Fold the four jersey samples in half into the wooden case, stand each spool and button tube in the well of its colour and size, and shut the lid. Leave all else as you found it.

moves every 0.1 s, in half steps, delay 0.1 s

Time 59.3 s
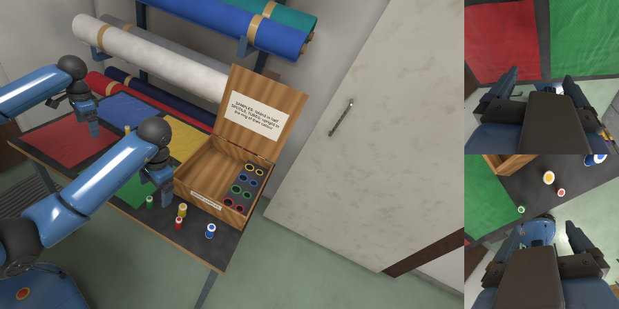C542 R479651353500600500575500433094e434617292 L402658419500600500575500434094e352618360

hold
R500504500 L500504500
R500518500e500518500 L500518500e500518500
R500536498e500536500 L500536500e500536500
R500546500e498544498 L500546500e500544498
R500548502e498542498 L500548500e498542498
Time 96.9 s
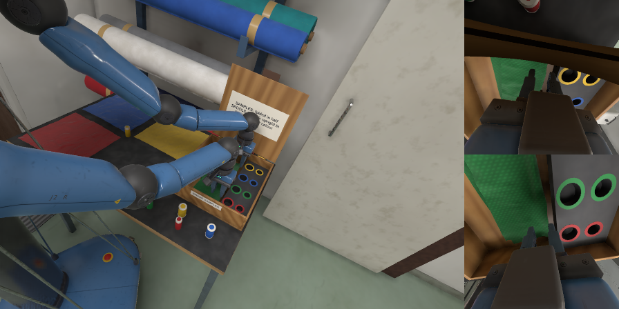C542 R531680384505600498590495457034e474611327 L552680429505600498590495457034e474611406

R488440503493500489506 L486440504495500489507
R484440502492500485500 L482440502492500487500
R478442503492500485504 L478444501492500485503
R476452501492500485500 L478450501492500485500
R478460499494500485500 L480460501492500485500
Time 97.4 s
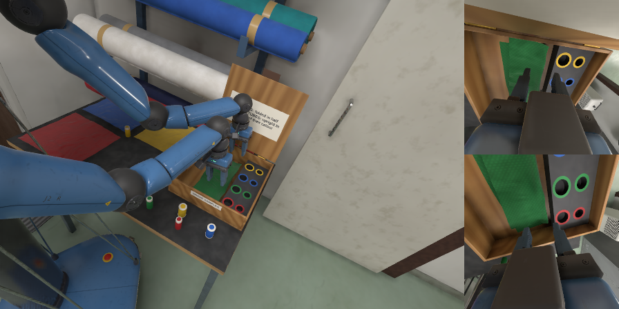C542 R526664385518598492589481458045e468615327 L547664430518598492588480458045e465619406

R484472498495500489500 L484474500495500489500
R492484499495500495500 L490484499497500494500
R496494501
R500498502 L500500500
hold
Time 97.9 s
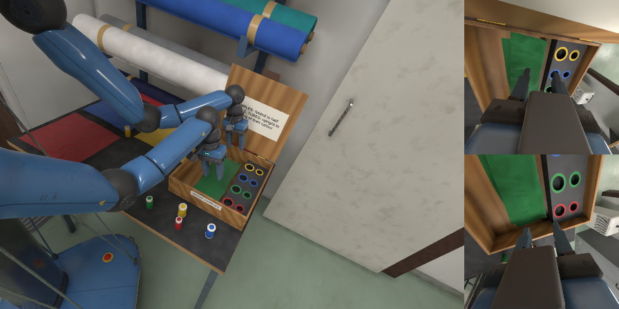C542 R523659385524596488587473459045e464617328 L544659430525596488587473458045e459623406

hold
hold
hold
L498498500
R498500498
hold
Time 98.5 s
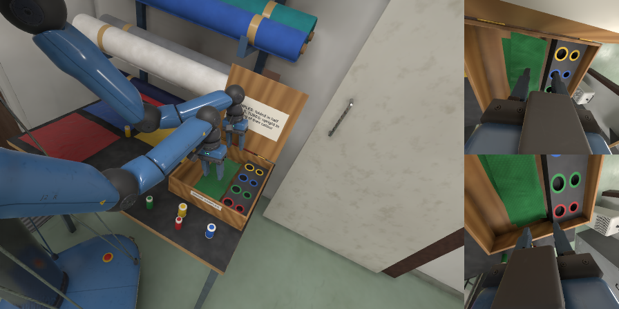C542 R523659385524596488587473459045e464617328 L544659430524596488587473458045e459623406

hold
R500498500
hold
B498500503
B494501511
B487503522
R494498503500500498500 B480504533
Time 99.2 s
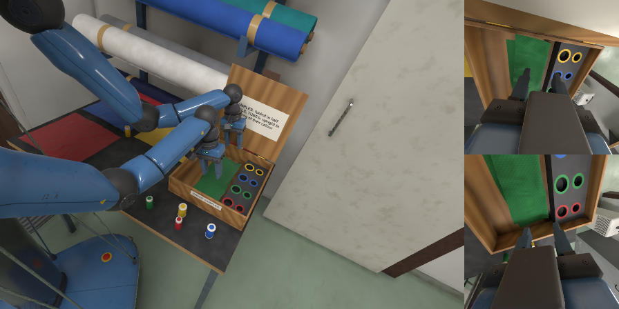C542 R521659388524596489588474461045e462617329 L541659433524596489588473460045e457623407

R492496503 B473504544
B468504554
B464505561
B461505567
B458505572
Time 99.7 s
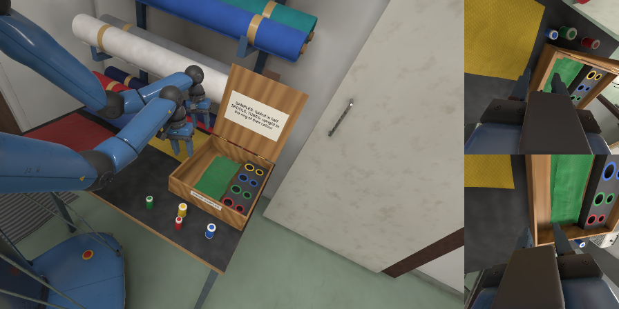C542 R489659409527596494594473479045e446618339 L500659458526596494594473479045e426623415

B456505575
B456505576
B457505575
B458505572
B460505568
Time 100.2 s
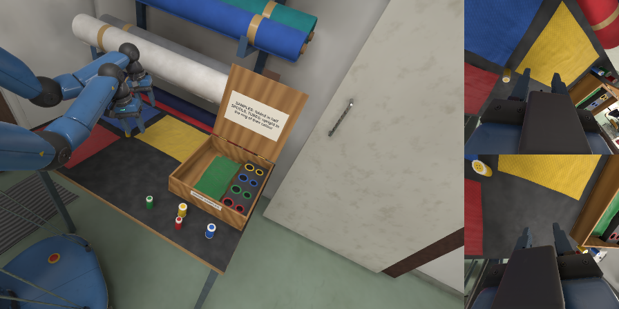C542 R437659428528596502596472507045e417618349 L434659478527596502596473507045e377623416

L504498498500500500500 B464505562
B469505554
B474504545
B480503536
L504502501 B486502525
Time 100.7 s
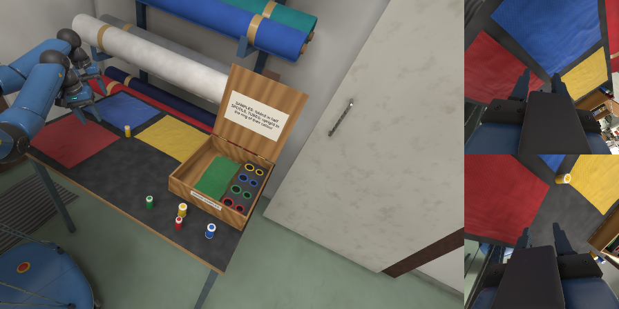C542 R397658432527596508592472527045e393618350 L383658480527596507592472527045e338623406

B493501512
hold
hold
hold
hold
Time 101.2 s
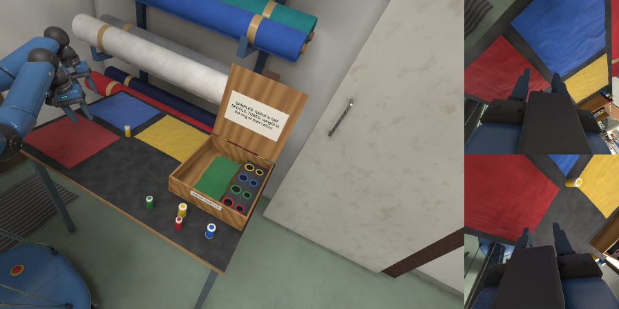C542 R392659432526596508591473530045e388618350 L377659479526596508592473530045e331623404

hold
hold
hold
hold
hold
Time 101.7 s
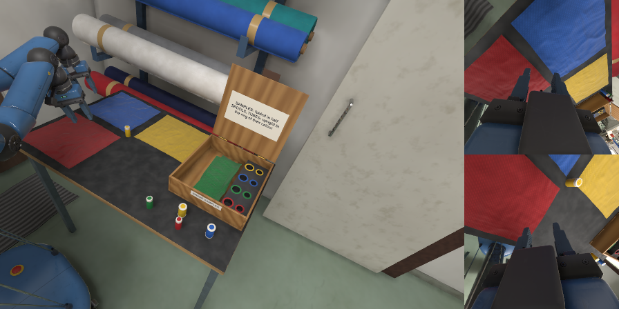C542 R392659432526596509591473530045e388618350 L376658479526596508591473530045e331623404

R502502500500496500500 L496502497500496500500
R501504496500492502500 L489504491500492502500
R501510494499486504500 L480508486499486504500
R503514492497480504500 L473514479497482504500
R507518491497476506500 L466518474497476506500
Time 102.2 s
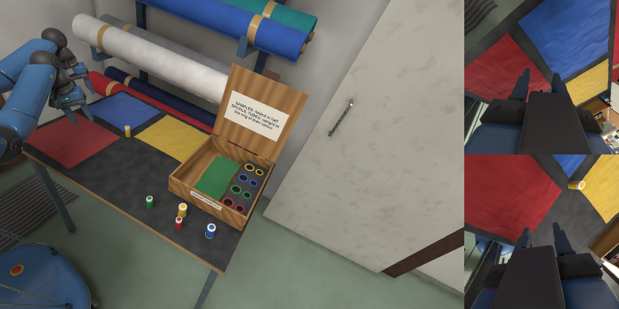C542 R392660431523597510589475538045e389619348 L373660477523597509589475537045e330625401

R507522493497472508500 L462522469497470508500
R507524495495470507500 L461524465495468509500
R505522493495468507500 L461524465495470507500
R501522496495468507500 L459522463495470507500
R502522498495470507500 L461522461495468507500
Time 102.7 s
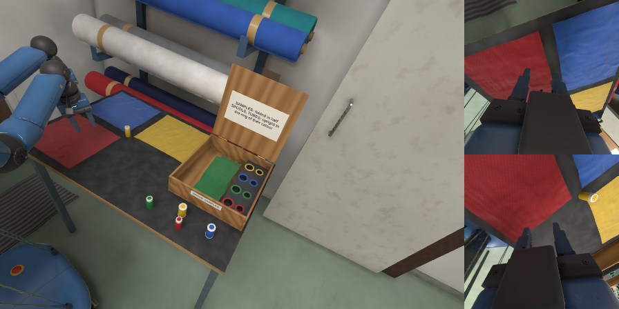C542 R394667430514598511576483563045e392622345 L362667468514598511577482562045e326631392

R502522498495470507500 L465522460493468507500
R500524500493468507500 L467522460493470507500
R500524502493468505500 L467524460493470507500
R500522502495472505500 L469526460493470505500
R496526501495476505500 L473528463493476505500
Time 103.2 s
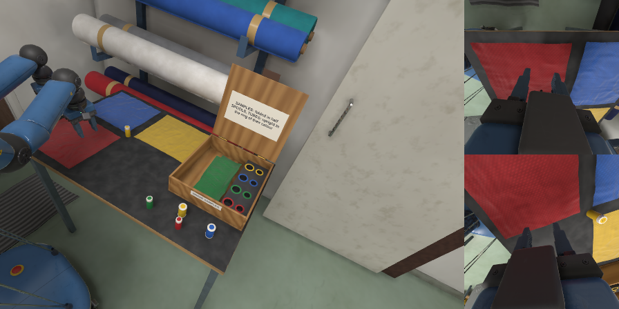C542 R394673430505600507554491583045e394621346 L353673457505600507555491583045e321635382

R496532501492480503500 L478530471493480505500
R498538500492486503500 L488538481494486503500
R500540502494492503500 L495542491494494503500
R500538502496498502500 L497540494494498503500
R500534500496500502500 L500532498
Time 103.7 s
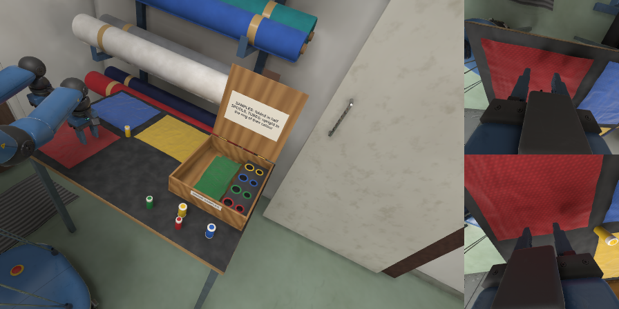C542 R393683430501600501542498591045e395618349 L348683451501600502544498590045e319637377

R500522500 L500522500498500500500
R500512500 L500514498498500500500
R500506498500500500500 L500506500
hold
hold
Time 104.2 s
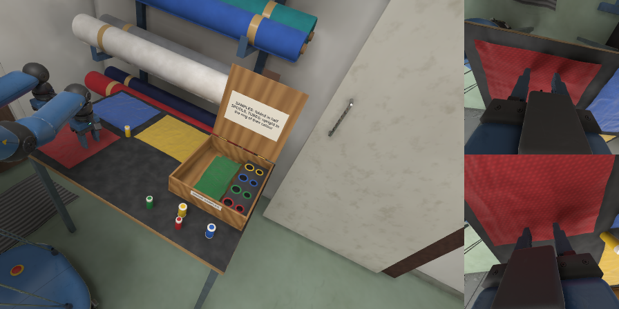C542 R394688430500600500542500591045e395617351 L348688451500600500543500590045e319637377

R500504500 L500502500
R498508500 L498506500
R498512500 L498512498
R498514500 L498516498
R500514498 L500516500
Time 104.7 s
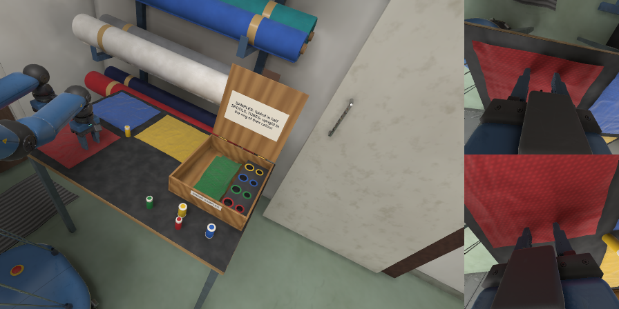C542 R393690430500600500542500591045e395616352 L348690451500600500543500590045e319637377

R500514500 L500514500
R500512500 L500510500
R500508500 L500508500
L500506500
R500504500
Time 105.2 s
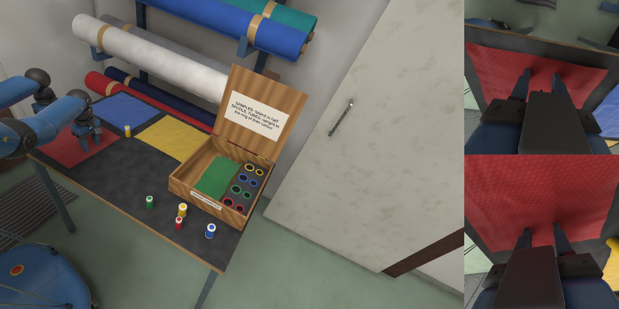C542 R393693430500600500542500591045e395615353 L348693451500600500543500590045e319637377

hold
hold
hold
R500504500500500500495 L500504500498500500495
hold
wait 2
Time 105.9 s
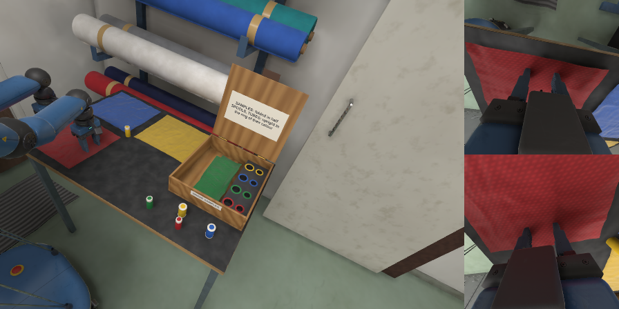C542 R393693430500600500542500591045e395615353 L348693451500600500543500590045e319637377

hold
hold
R500504500500500500495 L500504498500500500495
hold
hold
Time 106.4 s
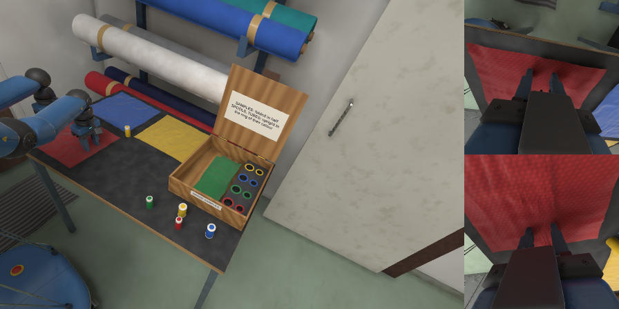C542 R393693430500600500542500591037e395615353 L348693451500600500543500590036e319637377

hold
R500504500500500500495 L500504498498500500496
hold
hold
hold
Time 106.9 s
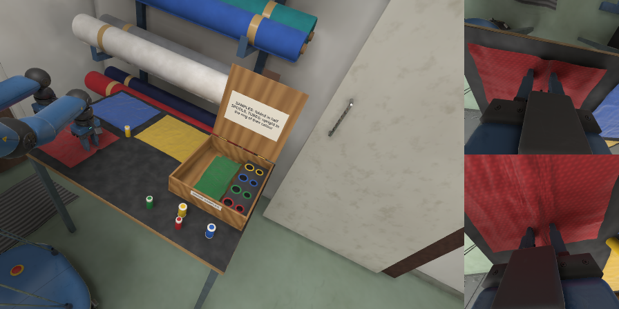C542 R393693430500600500542500591032e395615353 L348693451500600500543500590032e319637377

R500504500500500500495 L500504500500500500495
hold
hold
hold
R500504500500500500496 L500504498498500500496
hold
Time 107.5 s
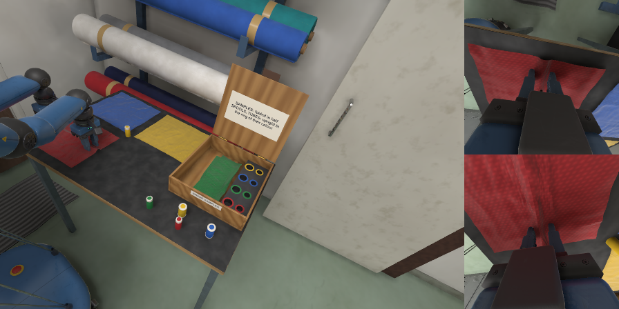C542 R393693430500600500542500591028e395615353 L348693451500600500543500590028e319637377

hold
hold
R500504500500500500494 L500504500500500500494
hold
hold
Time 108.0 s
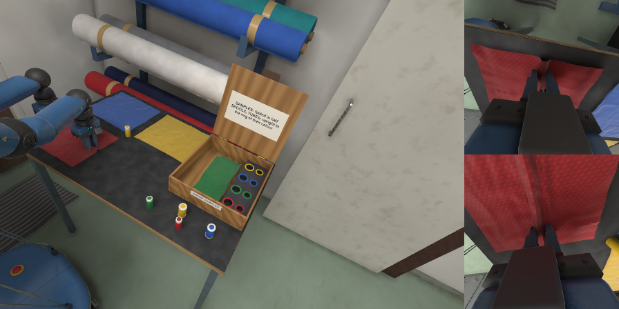C542 R393693430500600500542500591019e395615353 L348693451500600500543500590019e319637377

hold
R500504500500500500496 L498504498498500500496
hold
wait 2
R500504498498500500495 L500504500500500500495
hold
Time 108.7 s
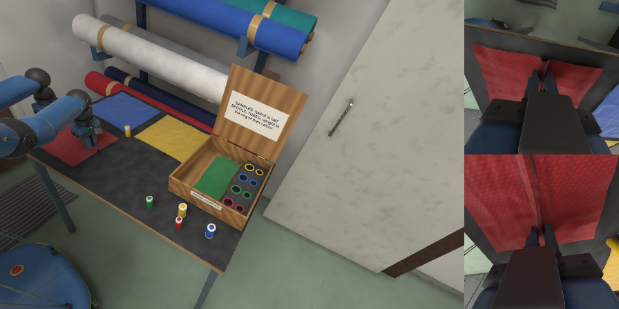C542 R393693430500600500542500591016e395615353 L348693451500600500543500590016e319637377

R500504500500500500500
hold
R500504500500500500497 L500504498500500500497
hold
hold
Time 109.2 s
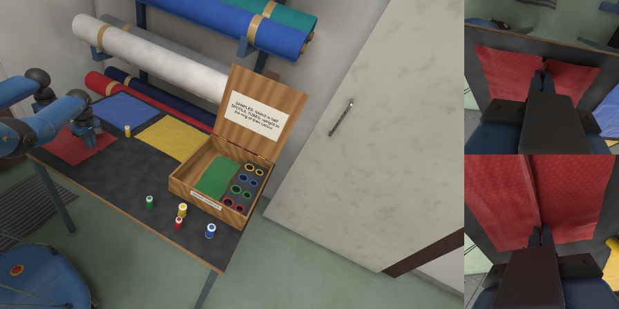C542 R393693430500600500542500591007e395615353 L348693451500600500543500590007e319637377

hold
R500504498500500500497 L500504500498500500497
hold
R500504500500500500505 L500504500500500500505
hold
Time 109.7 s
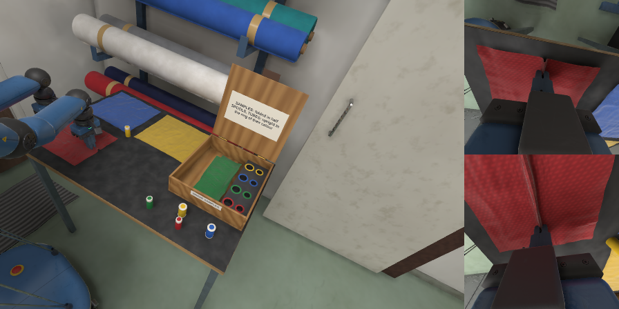C542 R393693430500600500542500591002e395615353 L348693451500600500543500590002e319637377

R500504498498500500495 L500504500500500500495
hold
hold
R502504500500500500500
hold
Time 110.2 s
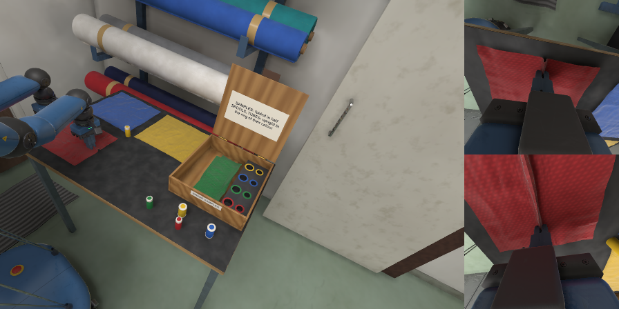C542 R393693430500600500542500591002e395615353 L348693451500600500543500590002e319637377

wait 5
R500498500 L500498500
R500490500 L500490500
R500478500502500500500 L500478500502500500500
R500466498504500498500 L500466498504500499500
R500456498506500497500 L500456498504500498500
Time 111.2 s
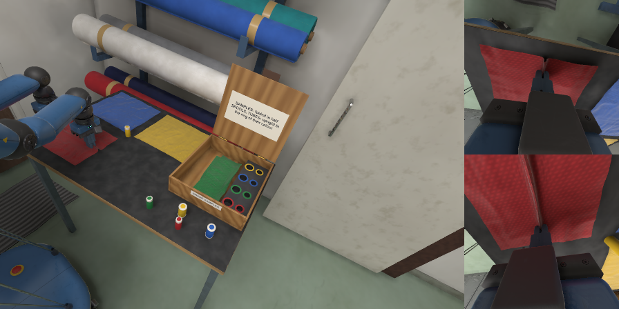C542 R393691430500600500542500591002e395616352 L348691452500600501543499590002e319637377

R500450498506500497500 L500450500504500498500
R500450500504500498500 L498448500504500498500
R500450500504500498500 L500450500506500497500
R502448500506502497500 L502450504506502497500
R504450499508504497500 L507448505506504497500
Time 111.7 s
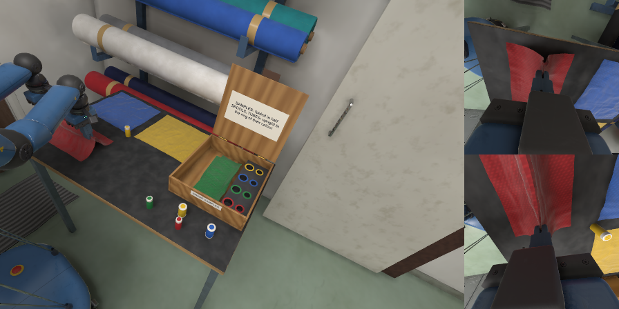C542 R393678430503600505542494590002e395620347 L348677451503600505543494590002e318637376

R506450497509508495500 L513446510509508495500
R510446497511512493500 L520448518513514494500
R512446498513518492500 L527448525515518492500
R514448498517522490500 L534446530517520490500
R516448498517524490500 L538448531517522488500
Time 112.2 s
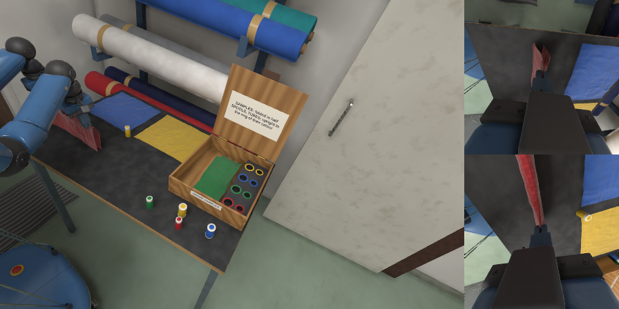C542 R395663430509599515551483584002e394623343 L352663455509599515551483584002e320636378

R516450498515524488500 L540450531515524488500
R514456500513524488500 L542456533513526488500
R514462500513526488500 L547462534513528488500
R514470502511530491500 L551470536511528491500
R514476502507530491500 L555476537509530491500
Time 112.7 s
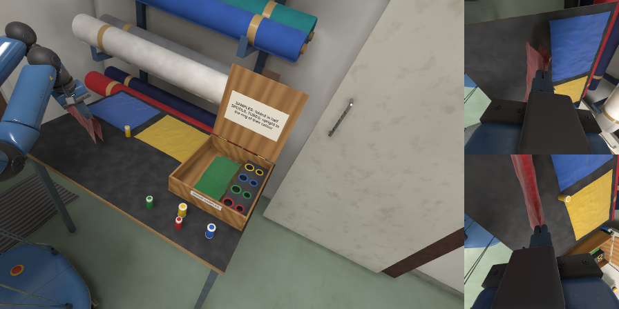C542 R399650429524594525566465567002e392624341 L364650464525594524567466566002e323634386

R514478502505532491500 L557478537507532491500
R515482504505532491500 L557480535505532491500
R513482506507532491500 L559482533505532491500
R511482507505532491500 L558482531505530489500
R509482507503528492500 L554482525505528489500
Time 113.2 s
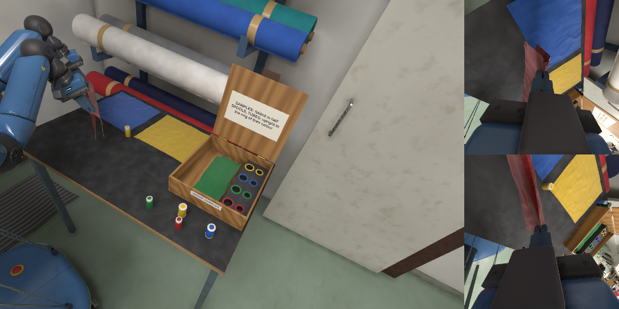C542 R403644430539590521579456542002e390622345 L380644474539590520580457542002e329627397

R507484507503522492500 L545484521503524492500
R505490505501516496500 L532490514503516496500
R502494502502510498500 L519494508502510498500
L508496503
hold
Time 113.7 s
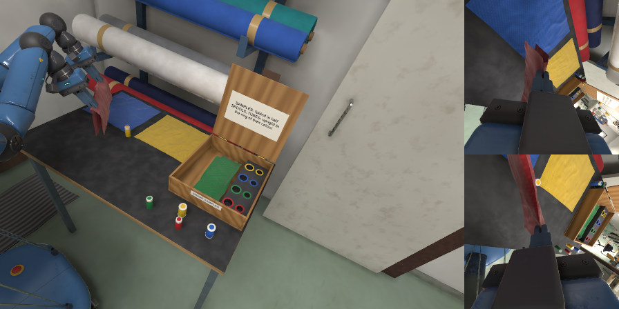C542 R405641432548587514583450525002e388618350 L391641480548587513583451524002e333622405

hold
hold
L500500500
B501500498
B504500493
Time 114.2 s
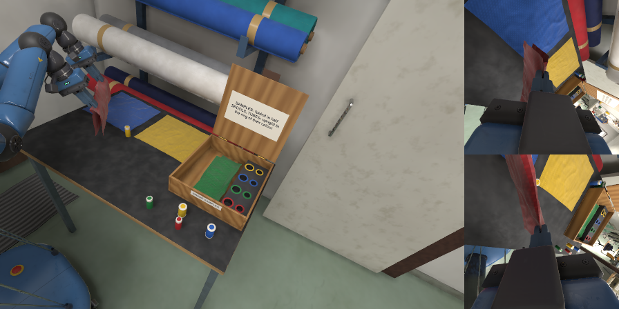C542 R405641432548587514583450525002e388618349 L391641480548587513583450524002e333622405

B508499484
B513498474
B518498466
B522497459
B524497452
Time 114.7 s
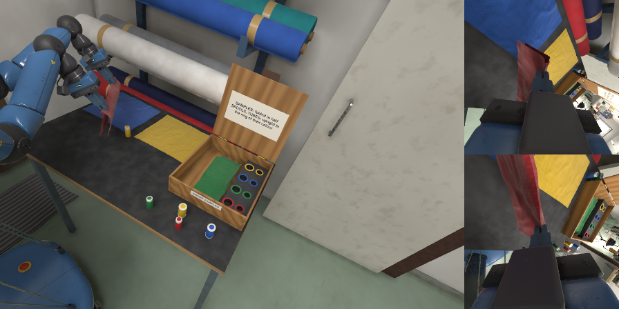C542 R418640430549587511585450518002e395618350 L408640479549587510585450518002e344622409

B527496446
B529496441
B531495438
B532495436
B533495435
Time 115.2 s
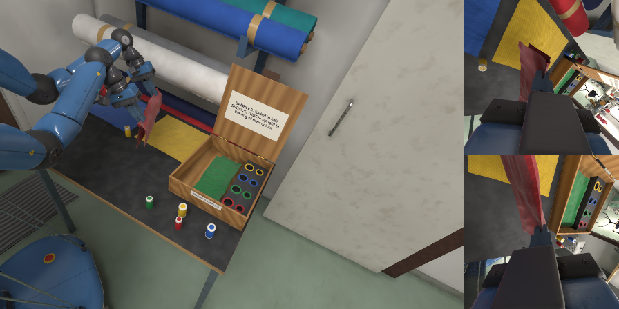C542 R454641422550587500587450500002e414618348 L455641472550587499587450499002e378622417

B532495436
B531495438
B530495441
B528496445
B525497450
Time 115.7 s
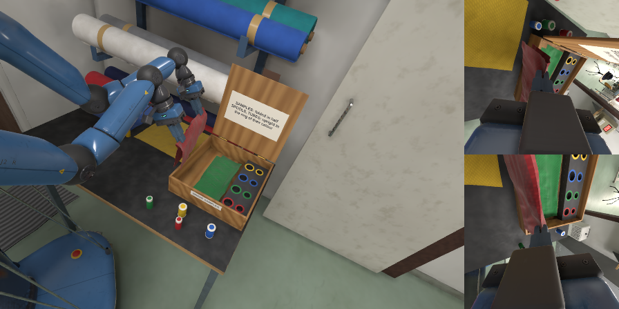C542 R493641403548587488584450479002e436618341 L506641451548587487584451478002e417622416

B521497457
R498498500 B518497465
L496496501500500498500 B514498472
B509499481
B505500490
